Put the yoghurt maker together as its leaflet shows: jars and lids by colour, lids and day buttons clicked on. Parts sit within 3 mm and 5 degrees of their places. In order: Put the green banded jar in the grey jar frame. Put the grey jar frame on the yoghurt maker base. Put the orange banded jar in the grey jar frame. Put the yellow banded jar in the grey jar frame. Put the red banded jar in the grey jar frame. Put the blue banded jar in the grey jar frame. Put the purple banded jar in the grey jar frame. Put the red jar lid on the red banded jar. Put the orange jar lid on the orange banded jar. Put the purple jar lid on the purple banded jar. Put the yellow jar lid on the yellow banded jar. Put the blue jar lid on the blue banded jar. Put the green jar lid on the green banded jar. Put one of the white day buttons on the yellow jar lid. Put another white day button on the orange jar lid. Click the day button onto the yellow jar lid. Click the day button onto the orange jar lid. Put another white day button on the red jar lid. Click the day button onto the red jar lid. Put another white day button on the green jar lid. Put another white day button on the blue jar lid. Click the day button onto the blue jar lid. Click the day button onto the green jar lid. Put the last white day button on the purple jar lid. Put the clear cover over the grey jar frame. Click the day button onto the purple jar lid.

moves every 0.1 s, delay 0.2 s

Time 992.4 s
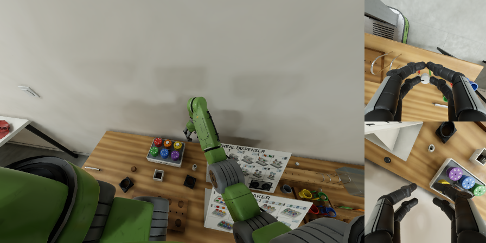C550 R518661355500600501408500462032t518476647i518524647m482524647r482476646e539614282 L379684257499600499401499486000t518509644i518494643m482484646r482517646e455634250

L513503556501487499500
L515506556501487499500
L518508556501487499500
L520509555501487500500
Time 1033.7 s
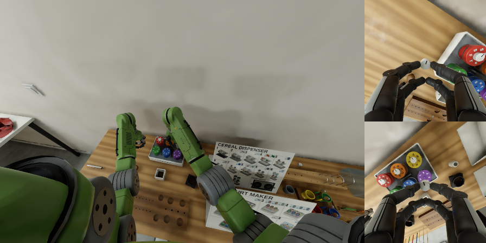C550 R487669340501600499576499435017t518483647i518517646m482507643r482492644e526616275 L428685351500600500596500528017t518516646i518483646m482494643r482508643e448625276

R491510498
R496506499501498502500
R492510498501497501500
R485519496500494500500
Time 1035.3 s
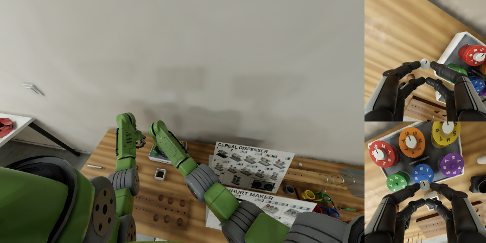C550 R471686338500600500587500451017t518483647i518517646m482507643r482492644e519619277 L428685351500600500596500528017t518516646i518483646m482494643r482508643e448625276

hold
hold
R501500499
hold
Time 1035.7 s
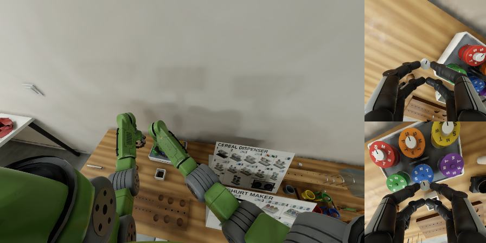C550 R471686338500600500587500451017t518483647i518517646m482507643r482492644e519619277 L428685352500600500596500528017t518516646i518483646m482494643r482508643e448625276

R501500502501498500500
R503502508501495499500
R503507509500494499500
R502513505
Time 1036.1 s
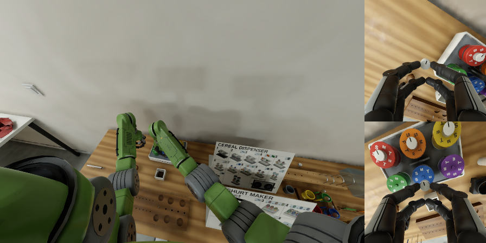C550 R471687340500600500588500453017t518483647i518517646m482507643r482492644e518619278 L428685352500600500596500528017t518516646i518483646m482494643r482508643e448625276

R501515500
R501511499
R501507498501500501500
R501504498
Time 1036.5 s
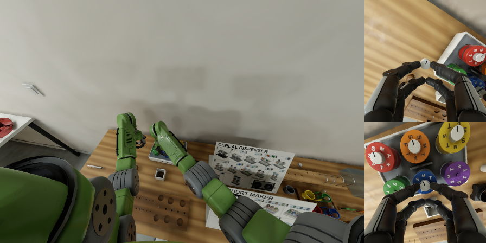C550 R471692341501600499590499456017t518483647i518517646m482507643r482492644e517619280 L428685351500600500596500528017t518516646i518483646m482494643r482508643e448625276

R501503498
R501501499
hold
hold
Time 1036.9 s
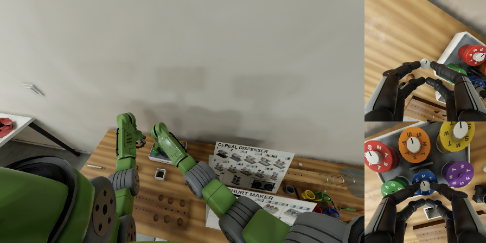C550 R471694341500600500590500456017t518483647i518517646m482507643r482492644e518620280 L428685352500600500596500528017t518516646i518483646m482494643r482508643e448625276

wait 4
Rt500504499i500495499m500499500r500501500
Rt500501500i500499500m500499500r500501500
Rt500499500i500501500m500501500r500499500
Rt500498500i500502500m500502500r500498500
Rt500498500i500502500m500503500r500497500
Rt500497500i500503500m500504500r500496500
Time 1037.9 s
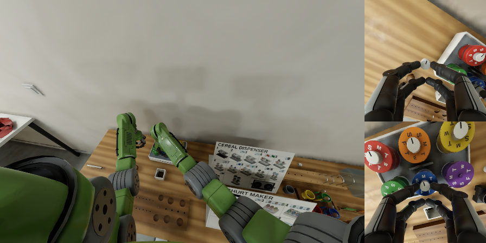C550 R471694341500600500590500456020t518482647i518518647m482508644r482492644e518620280 L428685352500600500596500528017t518516646i518483646m482494643r482508643e448625276

R501496499t500496500i500504500r500496500
R501492499t500496500i500504500
R500489499t500499500i500502500m500506501r500495501
R501489499i500499500m500507502r500494502
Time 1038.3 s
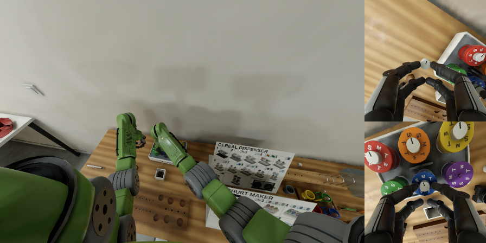C550 R472692341500600500590500456027t518478647i518522647m482511644r482488644e518620280 L428685351500600500596500528017t518516646i518483646m482494643r482508643e448625276

R505491497t500501500i500499500m500508502r500494502
R509495495r500495502
R511499494m500504501
R510501495m500502501r500498501
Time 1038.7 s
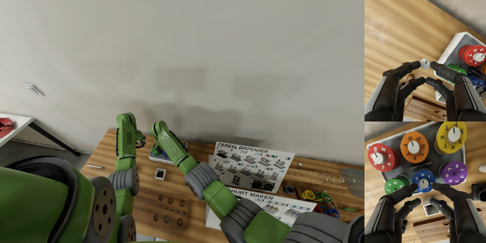C550 R473689340500600500590500456027t518479647i518521647m482519646r482482646e520620278 L428685351500600500596500528017t518516646i518483646m482494643r482508643e448625276

R507502497
R503503498r500499500
R501504499
R501505499
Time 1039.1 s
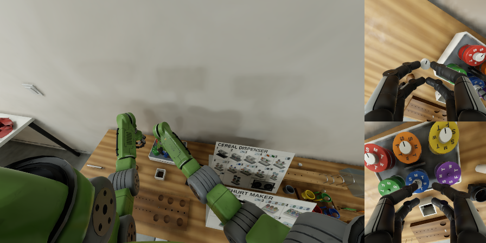C550 R476690339500600500590500456027t518479647i518521647m482521646r482480647e521621277 L428685352500600500596500528017t518516646i518483646m482494643r482508643e448625276

R501505499
R502506498
R502506498
L501499500
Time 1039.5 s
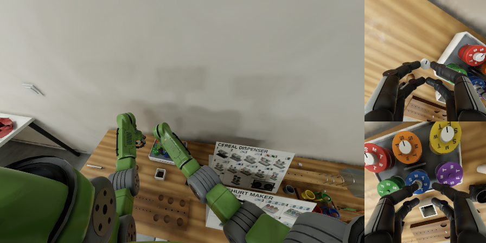C550 R475691340500600501590501456025t518480646i518521647m482521646r482479647e521622277 L428685352500600500596500528017t518516646i518483646m482494643r482508643e448625277

Rt501498501
hold
hold
R503501498t501490502i500506500m500506500r500494500
R503495498t501487502i500507500m500507500r500493500 L502499499
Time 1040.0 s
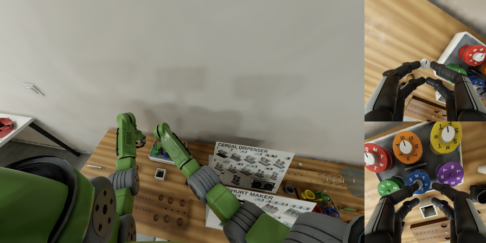C550 R475691340499600501590501456025t518481646i518521647m482521646r482479647e521622277 L428685352500600500596500528017t518516646i518483646m482494643r482508643e448625277

R504485499499503499500t501487501 L507499498500501500500
R506475502499506499500t500494500 L514499495500502500500
R516471508500512500500t499501499 L523500492500504500500
R525473514500516500500t499504500 L530500490500505500500
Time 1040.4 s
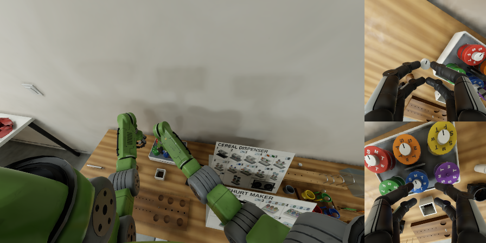C550 R477686340500600500588500453044t519468647i518528647m482527647r482473647e522620276 L431685351500600500596500527017t518516646i518483646m482494643r482508643e449625275

R525480514500514500500 L537500489500505500500
R520486511499510500500t500502500 L537500490500505499500
R521486513500510499500 L525501493500504499500
R524484516500512499500 L511500497
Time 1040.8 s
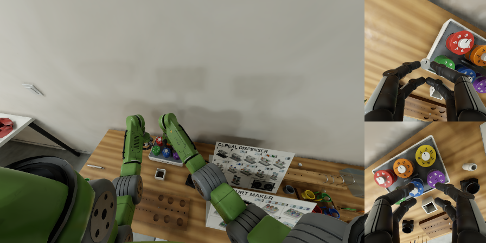C550 R485677346500600500578500437041t518471647i518528647m482528647r482472647e525618279 L444685347500600500598500520017t518516646i518483646m482494643r482508643e452626271

R517489511500509500500 L507500498500501500500
L511499496500502500500
L519500493500503500500
L523500492500504500500
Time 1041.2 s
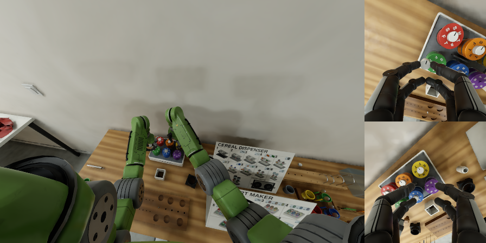C550 R492673350500600500569500428040t518472647i518528647m482528647r482472647e528616281 L449686346500600500599500517017t518516646i518483646m482494643r482508643e453626269

L517500494
R501499499
hold
hold
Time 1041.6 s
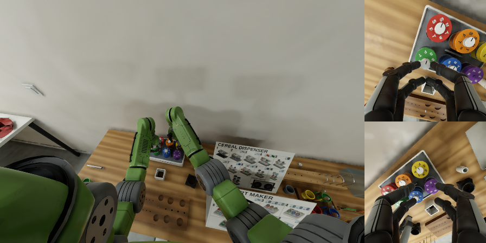C550 R492673350500600500570500428040t518472647i518528647m482528647r482472647e527616282 L455686345500600500599500513017t518516646i518483646m482494643r482508643e454627267

hold
L501499499
hold
hold
L501504498500503500500
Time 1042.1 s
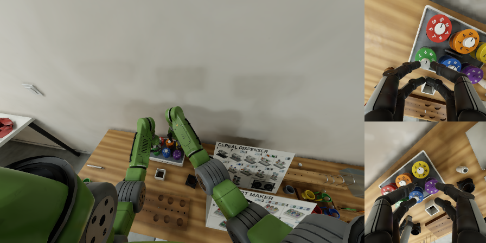C550 R492673350500600500570500428040t518472647i518528647m482528647r482472647e527616282 L455686345500600500599500513017t518516646i518483646m482494643r482508643e455627267

L501508498500505500500
L501511498500504500500
L501511499
L501510499
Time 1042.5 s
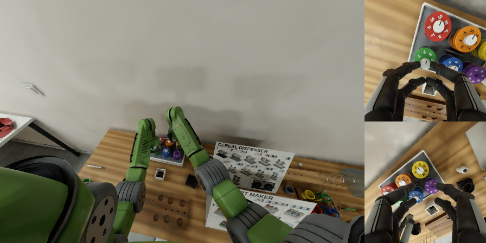C550 R492673350500600500570500428040t518472647i518528647m482528647r482472647e527616282 L455688344500600500600500509017t518516646i518483646m482494643r482508643e455627267

L501508499
L501505499
L500504498
hold
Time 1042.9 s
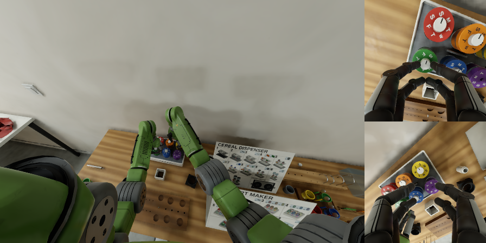C550 R492673350500600500570500428040t518472647i518528647m482528647r482472647e527616282 L455693344500600500600500508017t518516646i518483646m482494643r482508643e455629267

L501501498
L501500499
hold
hold
hold
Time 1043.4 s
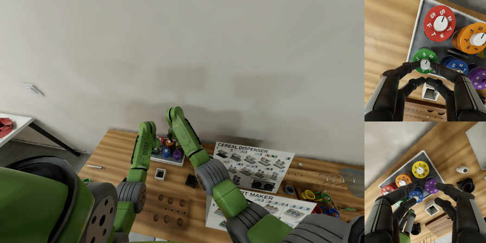C550 R492673350500600500570500428040t518472647i518528647m482528647r482472647e527616282 L455693344500600500600500509017t518516646i518483646m482494643r482508643e455629267

hold
Lt500497499i500505498
Lt500501500i500501500m500501500r500499500
Li500499500m500499500r500501500
Lt500502500i500498500m500498500r500502500
Lt500502500i500498500m500497500r500503500
L501499499t500503500i500497500m500496500r500504500
L501496499t500502500i500496500
L501492499m500497501r500503501
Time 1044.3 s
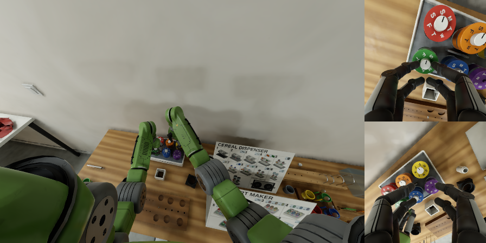C550 R492673350500600500570500428040t518472647i518528647m482528647r482472647e527616282 L455694344500600500600500509022t518519647i518481646m482492644r482510643e455629267

L501489499i500499500m500492502r500505502
L501489499i500501500m500492502r500506502
L505491500m500492502r500506502
L510495500r500505501
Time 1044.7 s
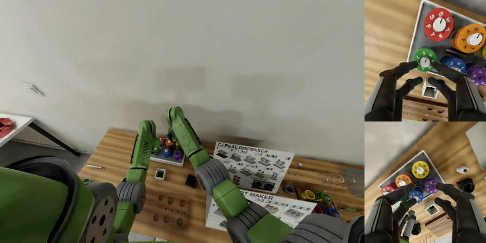C550 R492673350500600500570500428040t518472647i518528647m482528647r482472647e527616282 L455690344500600500600500509027t518521647i518478647m482484645r482516645e455628267

L512499500m500497501r500503501
L512501500
L507502500
L503503500
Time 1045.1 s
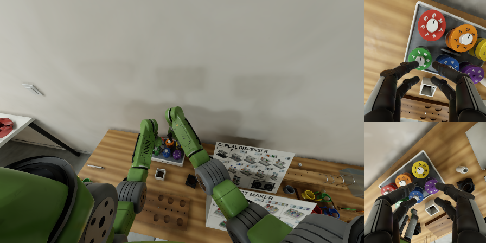C550 R492673350500600500570500428040t518472647i518528647m482528647r482472647e527616282 L459689345500600500600500509026t518521647i518479646m482480646r482520646e455628267

L501504499
L501504498
L501504498
L501506498
